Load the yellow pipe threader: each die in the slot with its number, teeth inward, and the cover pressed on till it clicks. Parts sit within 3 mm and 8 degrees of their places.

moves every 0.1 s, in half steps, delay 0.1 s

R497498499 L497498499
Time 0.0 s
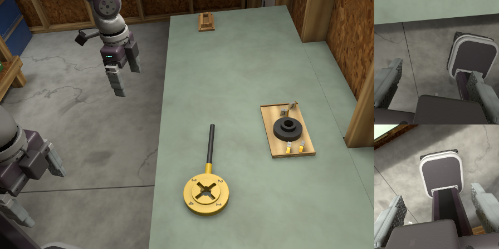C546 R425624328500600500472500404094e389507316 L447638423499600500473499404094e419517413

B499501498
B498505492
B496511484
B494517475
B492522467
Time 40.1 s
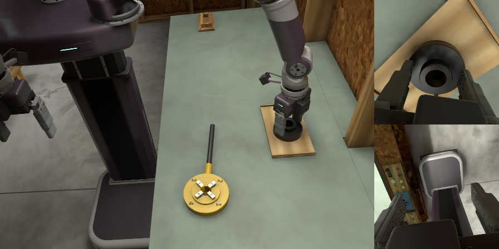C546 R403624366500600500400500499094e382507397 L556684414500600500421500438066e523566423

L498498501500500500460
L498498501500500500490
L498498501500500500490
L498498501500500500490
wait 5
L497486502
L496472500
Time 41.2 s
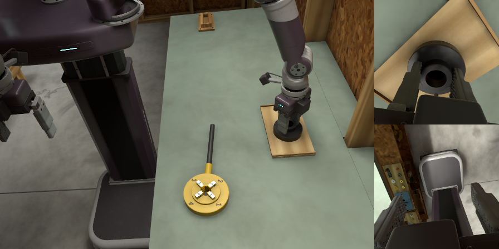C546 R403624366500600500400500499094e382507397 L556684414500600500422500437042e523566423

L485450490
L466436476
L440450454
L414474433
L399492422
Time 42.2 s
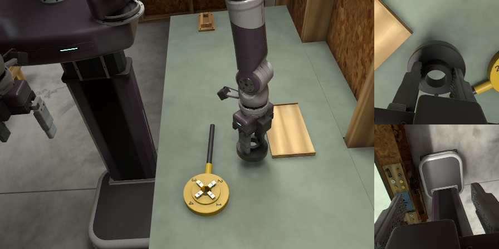C546 R403624366500600500400500499094e382507397 L523673388501600501422501438042e508548399

L392498418
L396498421
L414502436
L435508454
L461510476
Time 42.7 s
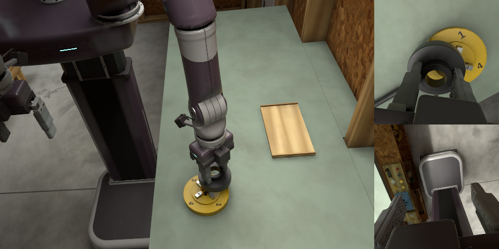C546 R403624366500600500400500499094e382507397 L498673368501600501422501438042e489548381

L484508493
L496502500
hold
hold
hold
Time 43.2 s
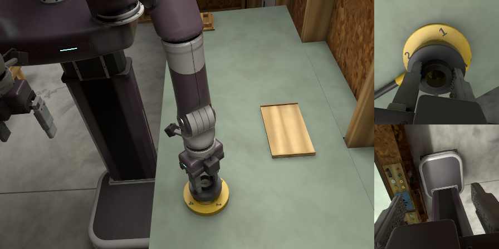C546 R403624366500600500400500499094e382507397 L493676365500600500422501438042e486550378

L497504502
L497514502
L497518504
L499514503
L499510503
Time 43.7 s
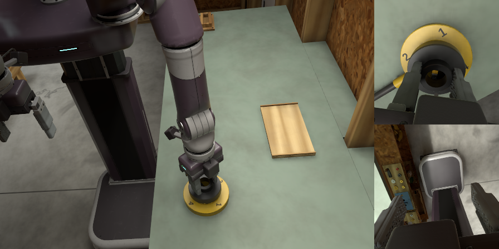C546 R403624366500600500400500499094e382507397 L493678365500600501421501438042e486553377

L498508501
L498508501
L497510502
L497514502
L497516502
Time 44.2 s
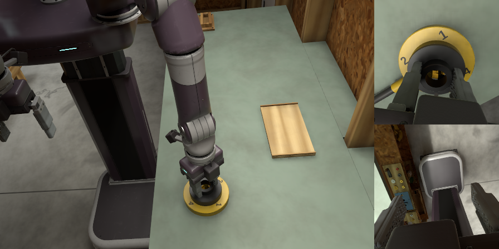C546 R403624366500600500400500499094e382507397 L493681365501600501422501438042e486555377

L497516504500498500500
L497514504
L497506504
L497498504
L497494504
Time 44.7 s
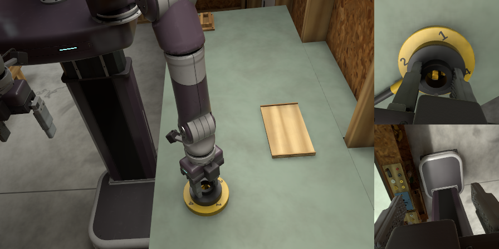C546 R403625366500600500400500499094e382507397 L493681365501600499421500438042e487556377

L497490504
hold
hold
L497494502500500500533
hold
